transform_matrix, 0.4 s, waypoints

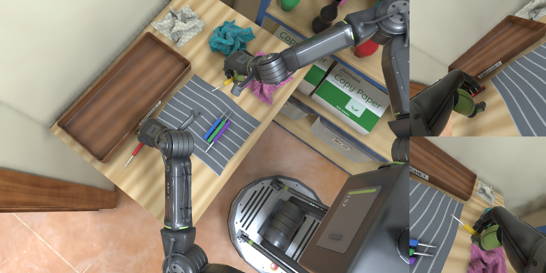R 543 -221 93, 0 0 -100, 97 -25 0, 8, tips 15 34 124, 21 58 125, 5 56 125, -13 54 122, -28 54 109. L 613 76 85, -1 1 -100, -100 1 1, 28, tips 15 -25 124, 21 -68 125, 3 -68 125, -13 -68 122, -28 -71 109. Base. Camera 375 176 933, 14 -21 -97, -81 -59 1
right matrix: 0.252 0.968 0.004 0.543 0.968 -0.253 0.004 -0.221 0.005 0.003 -1.000 0.093; gripper: 0.008; thumb: 0.015 0.034 0.124; index: 0.021 0.058 0.125; middle: 0.005 0.056 0.125; ring: -0.013 0.054 0.122; little: -0.028 0.054 0.109
left matrix: -0.009 -1.000 -0.009 0.613 -1.000 0.008 0.009 0.076 -0.009 0.009 -1.000 0.085; gripper: 0.028; thumb: 0.015 -0.025 0.124; index: 0.021 -0.068 0.125; middle: 0.003 -0.068 0.125; ring: -0.013 -0.068 0.122; little: -0.028 -0.071 0.109
base: 0.000 0.000 0.000

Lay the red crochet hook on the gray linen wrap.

right matrix: 0.130 0.991 0.003 0.524 0.991 -0.130 0.004 -0.170 0.004 0.002 -1.000 0.088; gripper: 0.000; thumb: 0.014 0.044 0.121; index: 0.021 0.051 0.123; middle: 0.004 0.053 0.123; ring: -0.012 0.052 0.121; little: -0.028 0.053 0.109
left matrix: 0.033 -0.999 -0.003 0.649 -0.999 -0.033 0.008 0.113 -0.008 0.003 -1.000 0.074; gripper: 0.027; little: -0.028 -0.070 0.109
